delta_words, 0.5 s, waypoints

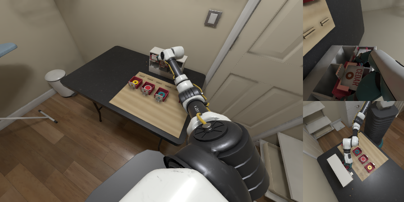R 129 487 771, 31 76 58, -89 1 46, 79, tips 14 2 125, 24 97 126, 6 96 125, -10 43 56, -22 42 51. Base. Head -40 49. Camera 1387, 4 79 61, 100 -5 0

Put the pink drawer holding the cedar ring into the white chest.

R left 1 open 9t500495501i500504500m500504500r500500500l501498502 B500500500
